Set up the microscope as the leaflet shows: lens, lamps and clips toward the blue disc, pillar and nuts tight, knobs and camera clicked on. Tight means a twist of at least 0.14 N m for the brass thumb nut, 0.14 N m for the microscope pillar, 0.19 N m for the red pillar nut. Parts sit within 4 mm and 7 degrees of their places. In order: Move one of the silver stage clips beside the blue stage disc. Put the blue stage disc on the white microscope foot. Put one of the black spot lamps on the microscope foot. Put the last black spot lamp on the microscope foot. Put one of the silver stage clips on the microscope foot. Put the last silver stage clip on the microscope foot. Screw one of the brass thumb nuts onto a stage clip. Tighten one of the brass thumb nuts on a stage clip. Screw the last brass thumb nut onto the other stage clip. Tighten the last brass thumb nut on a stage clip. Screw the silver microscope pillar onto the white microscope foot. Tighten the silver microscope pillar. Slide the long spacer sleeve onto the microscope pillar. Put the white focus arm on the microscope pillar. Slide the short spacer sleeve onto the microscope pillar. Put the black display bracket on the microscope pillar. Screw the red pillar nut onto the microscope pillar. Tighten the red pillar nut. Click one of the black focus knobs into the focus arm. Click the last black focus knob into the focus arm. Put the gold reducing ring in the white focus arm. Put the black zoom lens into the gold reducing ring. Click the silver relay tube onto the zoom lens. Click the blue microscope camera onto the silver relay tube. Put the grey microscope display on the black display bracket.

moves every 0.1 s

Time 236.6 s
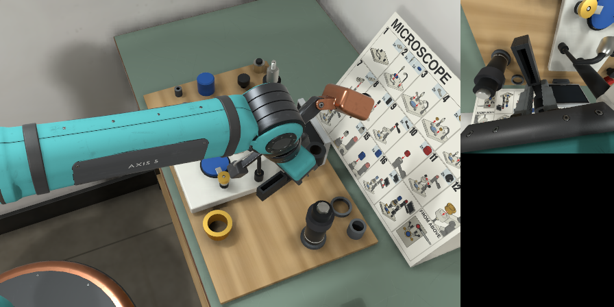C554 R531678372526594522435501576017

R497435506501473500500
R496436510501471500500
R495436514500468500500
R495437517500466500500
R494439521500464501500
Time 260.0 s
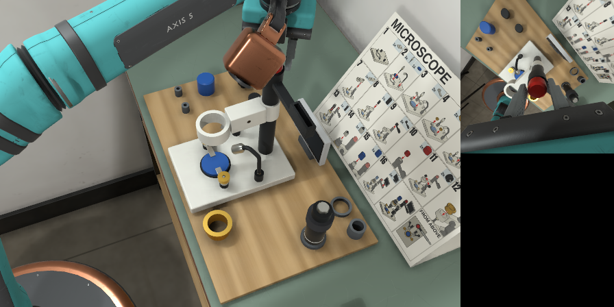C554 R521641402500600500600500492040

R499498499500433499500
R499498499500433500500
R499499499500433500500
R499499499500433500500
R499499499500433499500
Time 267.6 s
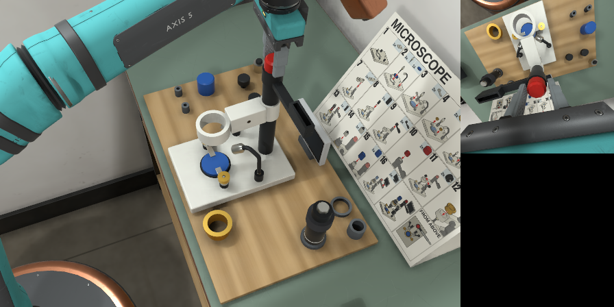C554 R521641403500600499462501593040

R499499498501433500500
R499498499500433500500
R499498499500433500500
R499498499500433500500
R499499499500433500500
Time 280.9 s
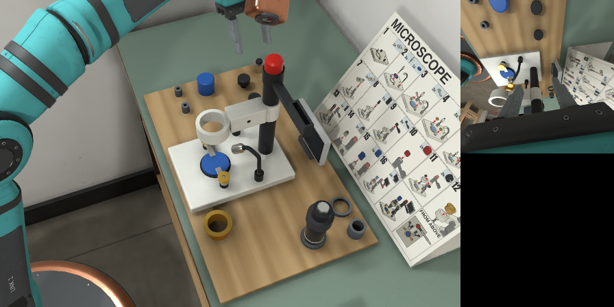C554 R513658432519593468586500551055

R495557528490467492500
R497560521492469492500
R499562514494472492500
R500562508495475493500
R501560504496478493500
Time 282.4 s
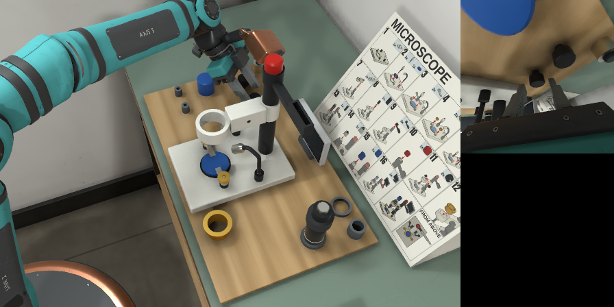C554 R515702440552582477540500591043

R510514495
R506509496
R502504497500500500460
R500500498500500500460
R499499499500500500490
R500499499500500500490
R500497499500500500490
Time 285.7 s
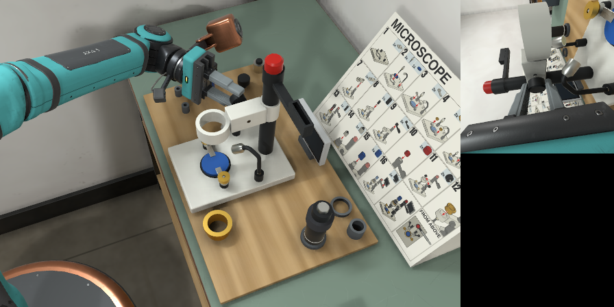C554 R506670407582508443488599496031

R501499493
hold
R500499496
hold
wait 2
R500499497
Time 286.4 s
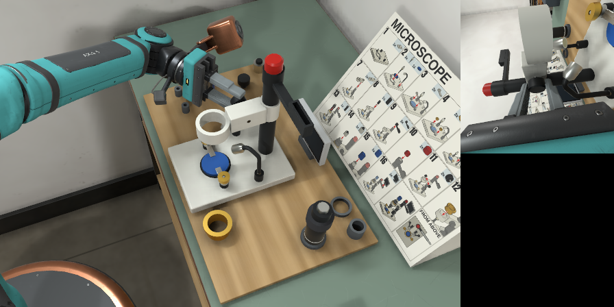C554 R507670406582508443488599496031

R501499495
R501499494
R501499494
R501499495500500500500
R500499497
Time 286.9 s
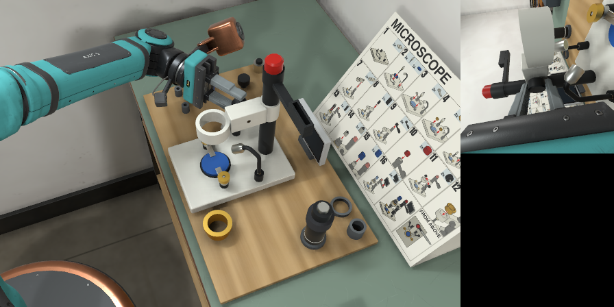C554 R507670405582507443488599496031

R499499500
R498499502
hold
hold
R499499500
R500499499500500500513
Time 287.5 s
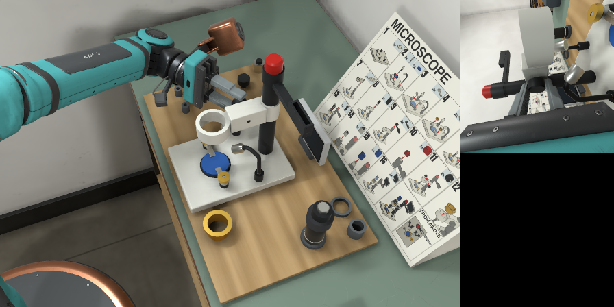C554 R507670405582507443488599496031

hold
hold
R499498498
R497498499
R490496504502501500500
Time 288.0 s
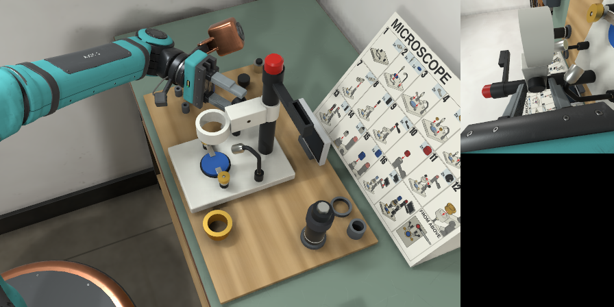C554 R507670405582508443488599496044

R483494511505501499500
R480490516516504498500
R482489519527506497500
R489493521536510496500
R496502522539512495512
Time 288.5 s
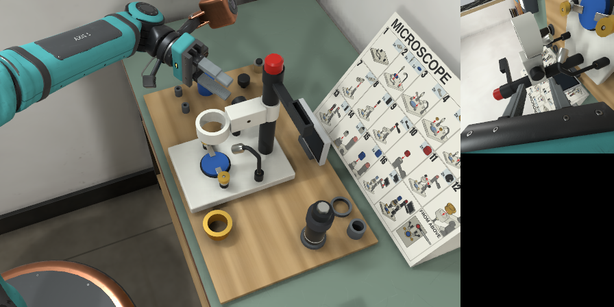C554 R501667412578524442493595529045

R502511524539515495500
R505517525538517495500
R506519525537519495500
R506520525536521495500
R506520526534523496500
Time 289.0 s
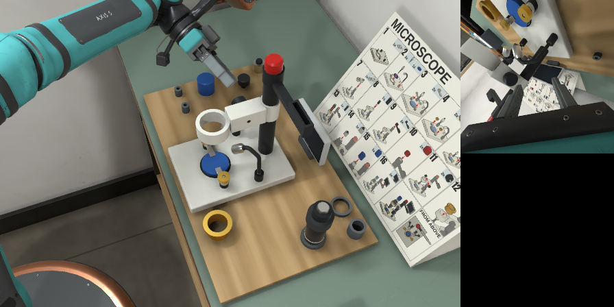C554 R503675424564552443514564575056

R506520526533524496500
R505520527532526497500
R505519526531528497500
R505519527529530498500
R505519527528531498500
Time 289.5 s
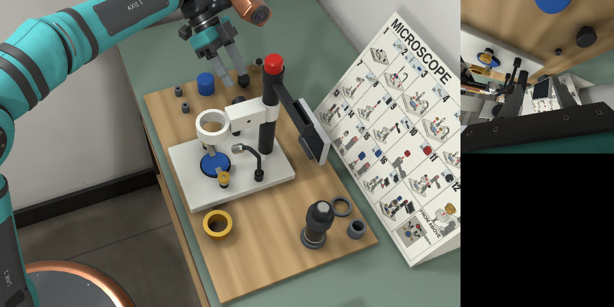C554 R505684436545575451551524583056

R505519527526532499500
R506518526525534500500
R505518527523535501500
R505518527521536502500
R505518528519537503500
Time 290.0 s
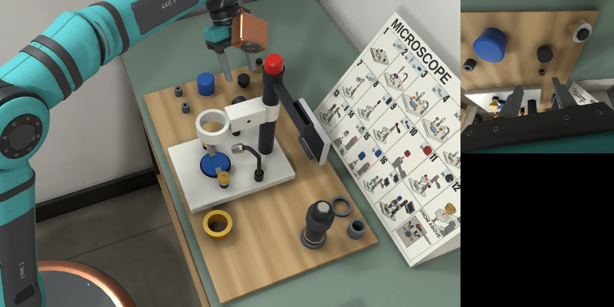C554 R508692447524589462584501555056

R504517527517537504500
R504514524514533505500
R503511519511526504500
R501506511506516503500
hold
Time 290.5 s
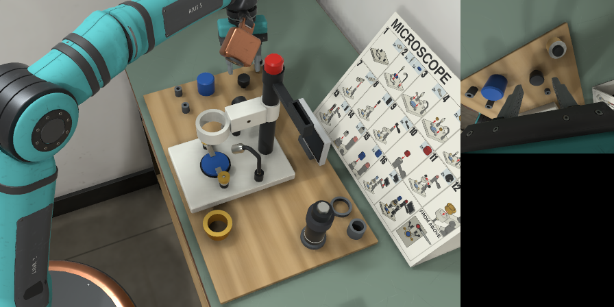C554 R510699457504596474599499511056

R499499500501502501500
hold
hold
R500507497500500500488
R500516495
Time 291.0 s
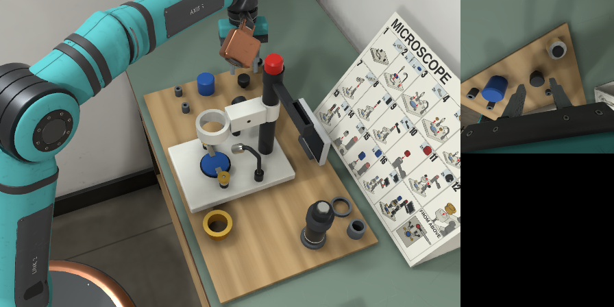C554 R510700457503597474599500510044

R500520494
R500518495
R499511496
hold
hold
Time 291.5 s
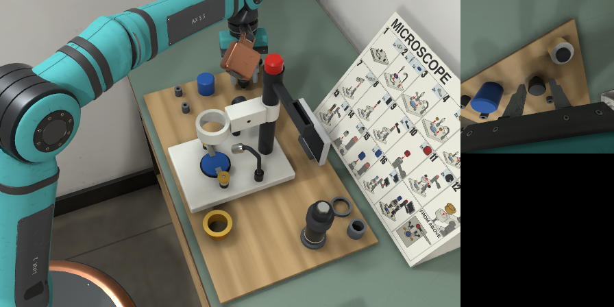C554 R510706455503597474599500510044

hold
R499498499500500500460
R499498499500500500460
R499498499500500500460
hold
R499492499501500500500
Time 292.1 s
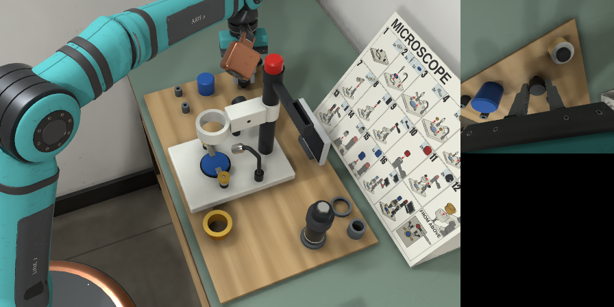C554 R510706455503597474599500510031

R497481498
R490466496504502502500
R479453494509503506500
R469445492513504509500
R464442490515504511500
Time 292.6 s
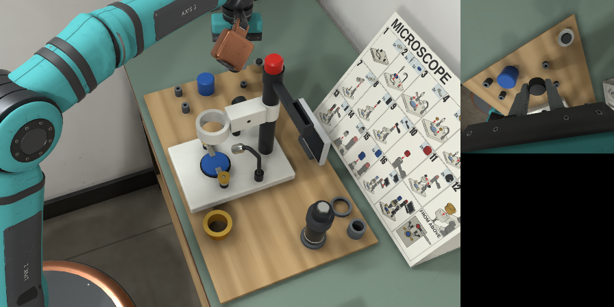C554 R502690453495599485600506507031

R463441490515505511500
R463441490515505511500
R464441488516505511500
R465441486517505512500
R470444479518505513500
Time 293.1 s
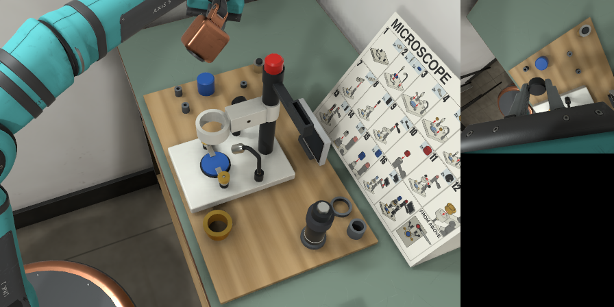C554 R487665449479597509598521503031

R477448472518506513500
R487455464518506513500
R495462456518506513500
R504471450518506513500
R511478445518505513500
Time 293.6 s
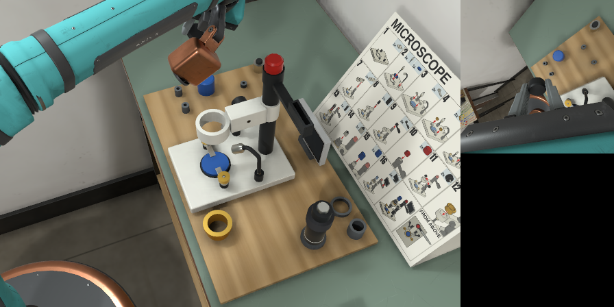C554 R484648432463585537592539503031

R516483441518505513500
R519486440517505512500
R519486439517506512500
R520486439517506512500
R520486439517505512500
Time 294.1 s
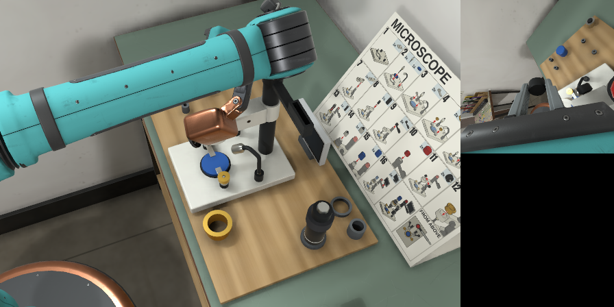C554 R492643409453567558584553507031

R520486439516505512500
R521486439516505512500
R521486439517505512500
R522490441517505512500
R523499445518505512500
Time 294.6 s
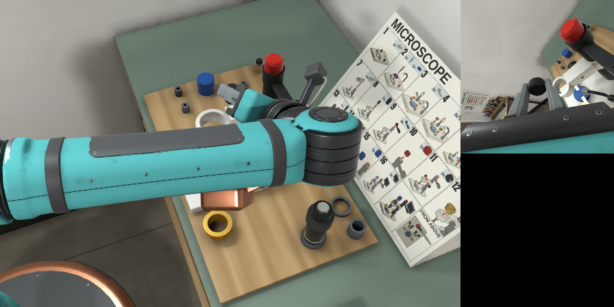C554 R502637380449538577574565517031

R523515461516505511500
R520534483513504510500
R515548506509502507500
R510555524505501504500
R506555532
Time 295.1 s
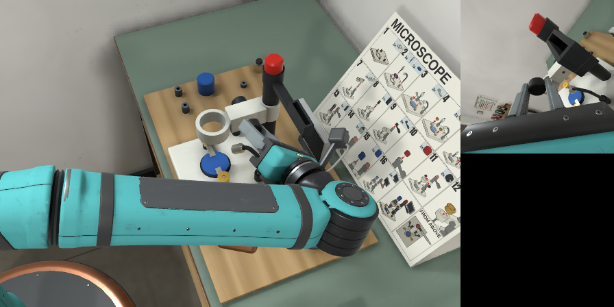C554 R510651376450518584567570525031

R503552534
R502543528
R501532521
R501519512
R500509506
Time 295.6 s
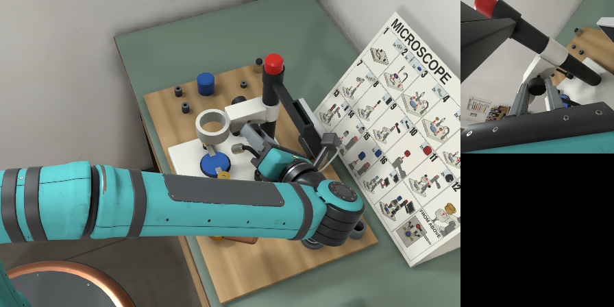C554 R511669388450518584567570525031

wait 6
R499499500
hold
hold
R499499502
R499499504
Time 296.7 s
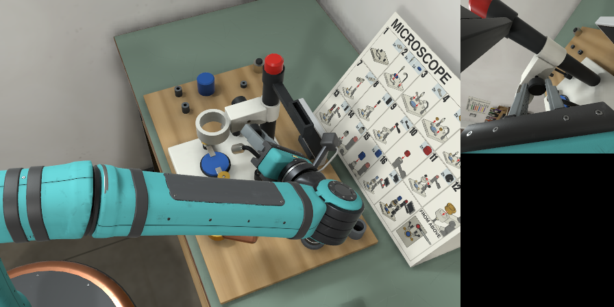C554 R511670388450519584567570524031

R499499505
R498499505
R498499505
R497499505
R497499504
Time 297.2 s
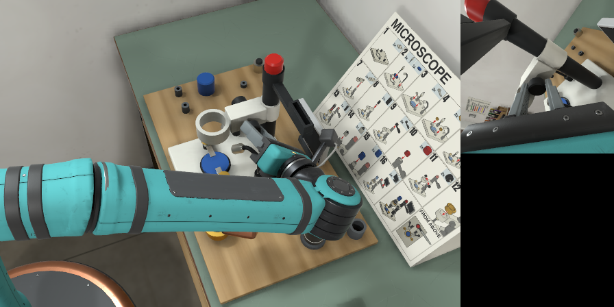C554 R511670390450518585567570524031

hold
hold
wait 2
R498500502
R497500504
R497500505
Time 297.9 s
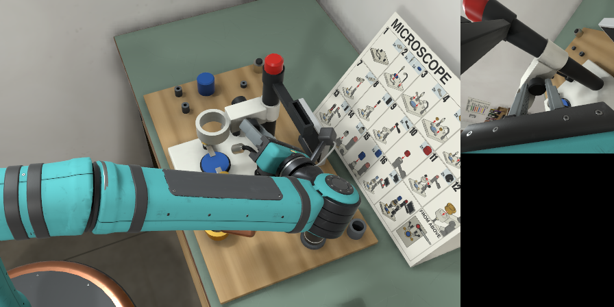C554 R510670391450518585567570525031

R497500505
hold
hold
R499500500
R500500498
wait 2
R499500500
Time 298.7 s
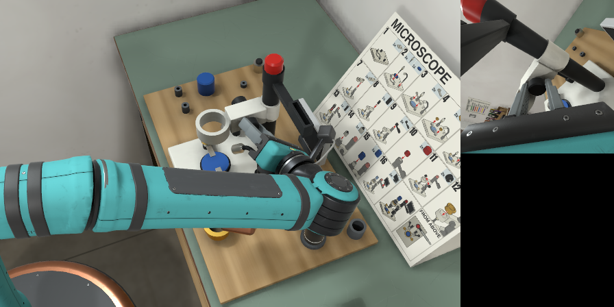C554 R510670392450518584567570525031

R498500501499500500513
hold
hold
R499498500500500499500
R500498498500500499540
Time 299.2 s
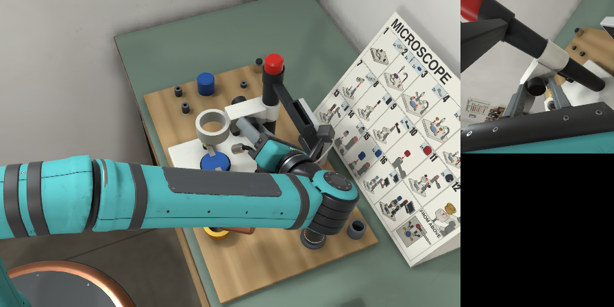C554 R510670392450519584567570524044

R506495489499500499500
R511492478497500498500
R514488468491500495500
R512485465485500491500
R505486465481501489500
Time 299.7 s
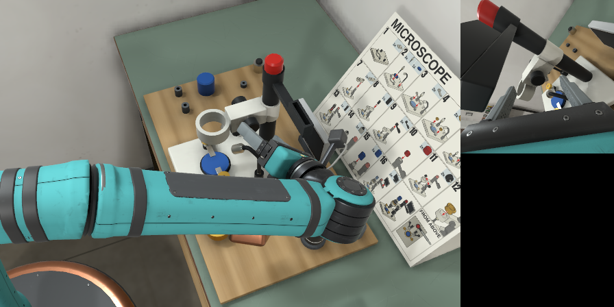C554 R514667383451529582570569518084

R498490468479501488500
R491495471479501488500
R485499474479500488500
R479501477479500487500
R475504479478500487500
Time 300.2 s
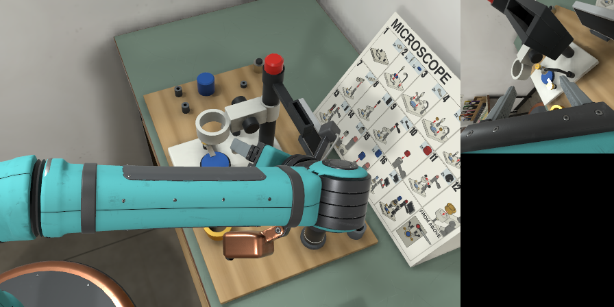C554 R512665372458557571581559500084

R473507480478501487500
R472510481479501488500
R473514482479501488500
R475518483479500488500
R479523484478500488500
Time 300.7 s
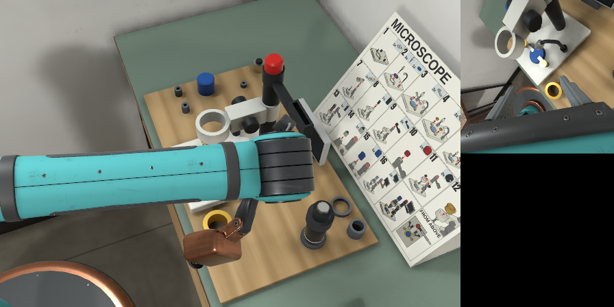C554 R500671363474585546591538482084

R482527486478500488500
R486533487479501488500
R489538489479501487500
R493543490479500488500
R496546492480500488500
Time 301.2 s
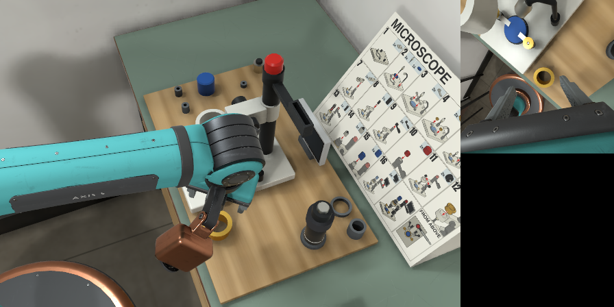C554 R494684358489597520595516473084

R499540494484500491500
R500529496489500493500
R500516498493500496500
hold
hold
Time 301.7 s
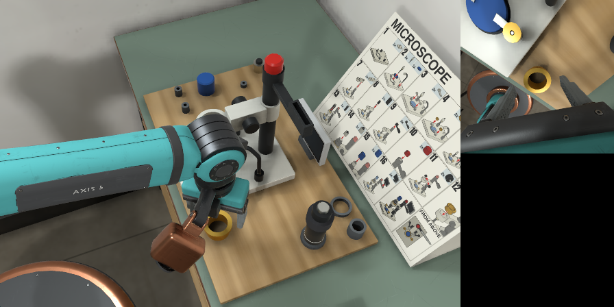C554 R494698356500600500596500472084

hold
hold
R499507499501500500488
R499514499
R499518499
R499515499
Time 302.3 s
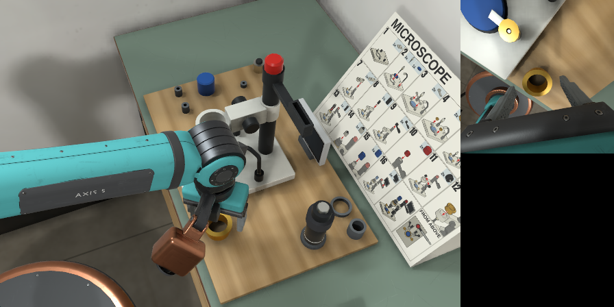C554 R494701356500600500596500472084

R499510499
hold
hold
hold
R499499500500500500460
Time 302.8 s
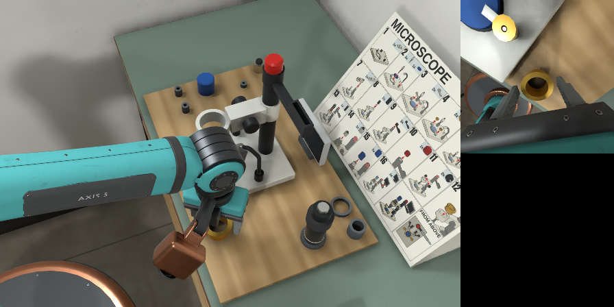C554 R494705356500600501596500472072

R499499500500500500460
R499499500499500499460
R499499500499500499490
R499492500500501500490
R499481499500501500490
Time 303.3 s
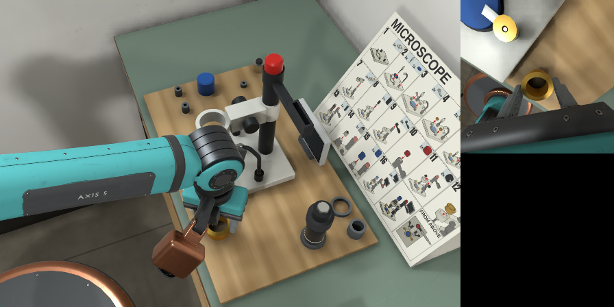C554 R494705356500600500596500471057

R499464499500502500500
R499448499500503500500
R499437500500504500500
R499433500501505500500
R499432502501505500500
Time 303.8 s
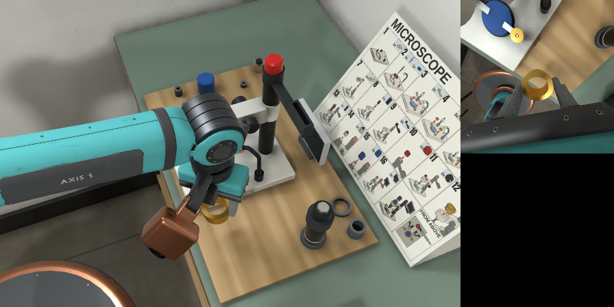C554 R494686356500600500595500467057

R499433506500506500500
R499438517500506500500
R498447533500508500500
R497463548501509500500
R497481559501509500500
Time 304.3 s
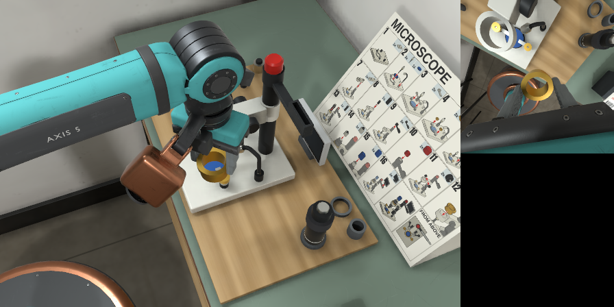C554 R494659365501600500590499457057

R496496563501508500500
R496505562501507501500
R496508553501506501500
R497507539501505500500
R498505524501503500500
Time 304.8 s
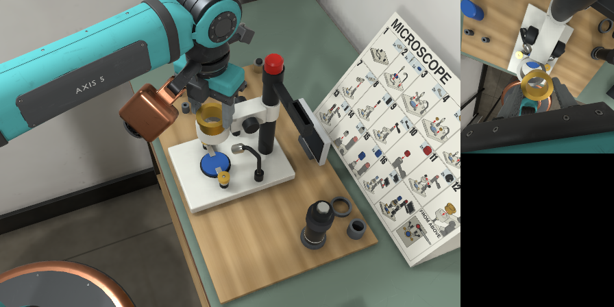C554 R493659389500600500585500447057

hold
hold
R499499501
hold
hold
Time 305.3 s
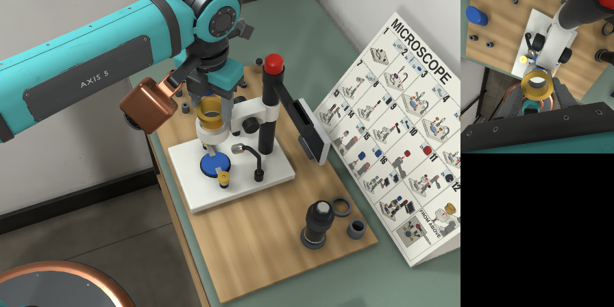C554 R492660392500600500584500446057

R500500499504500504500
R500502498507500508500
R501503498506500508500
R500503499
R500502498
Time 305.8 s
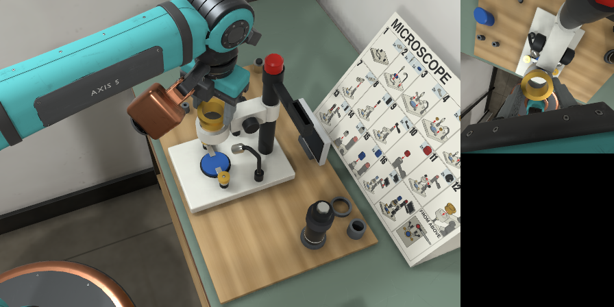C554 R493661392492600507584510447057

R501501498
hold
R500500499499500498500
R499501500498500496500
R499502500497500494500
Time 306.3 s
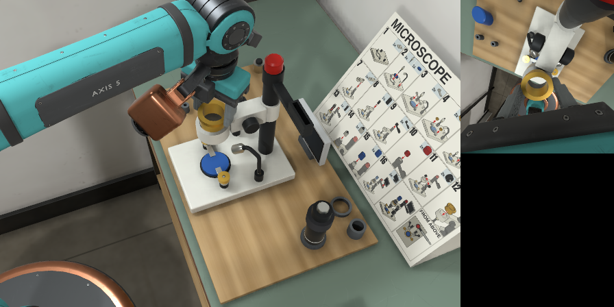C554 R493662392494600505584508446057

R499501500497500495500
hold
hold
hold
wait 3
R499505500499500497500
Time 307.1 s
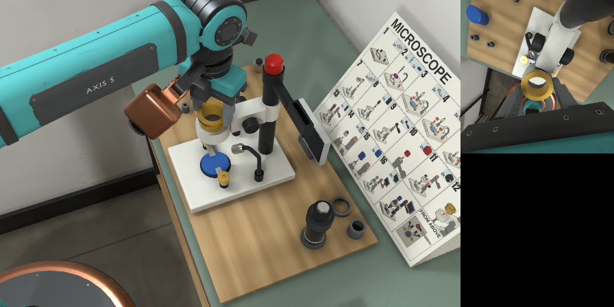C554 R493663392497600503584504446057

R498511500499500496500
R498514500
R499511500
hold
R499502500
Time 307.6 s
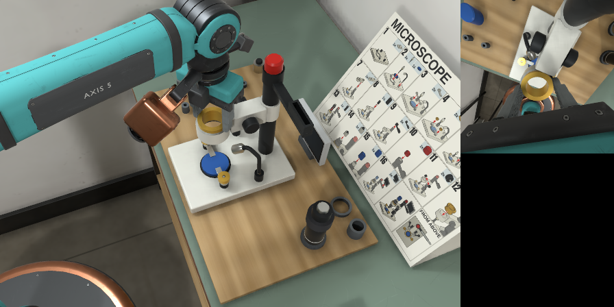C554 R493667392501600502584500446057

hold
hold
R499499500500500500500
R499499500500500500515
hold
R499499499
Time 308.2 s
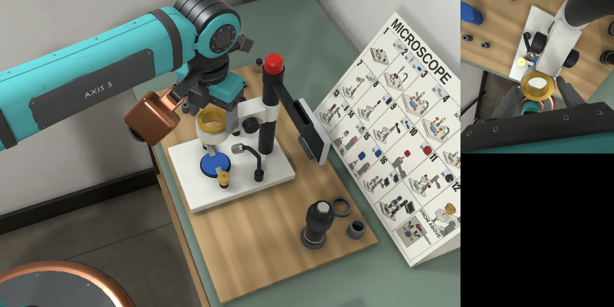C554 R493668392501600501584500446072

hold
R500497499500501500500
R505490499500504500500
R512482496500507500500
R524480486500510500503
R534483473500512500500
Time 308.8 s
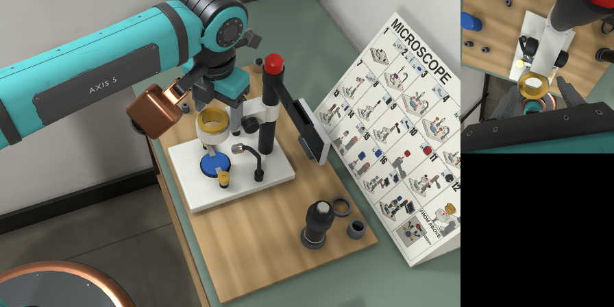C554 R496663391501600501580500440075

R538493460500509500500
R538501452
R536507447
R536509445
R536509445499501499500
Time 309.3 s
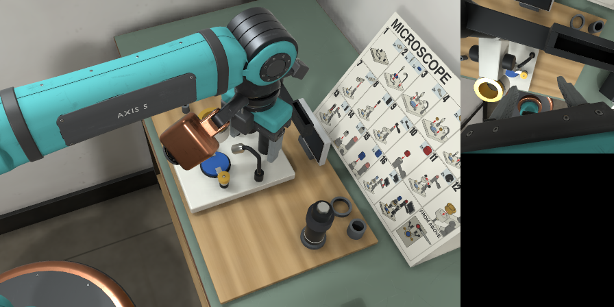C554 R513663372500600502575501434075

R537510446499502499500
R541513451499505500500
R544517457499508500500
R547520469499512500500
R545521481499514500500
